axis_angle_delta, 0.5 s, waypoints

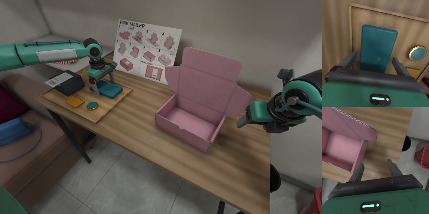R 628 -257 157, 33 17 -93, 45 -89 -1, 71. L 624 430 37, 0 -1 -100, -100 -6 0, 108. Base. Camera 228 -169 523, 61 38 -70, 53 -85 0

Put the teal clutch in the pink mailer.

right position: 0.1 0.0 0.0
left position: 0.0 0.0 -1.0; rotation: 0.16 -0.16 -0.97 0.5
base: 0.0 0.0 0.0
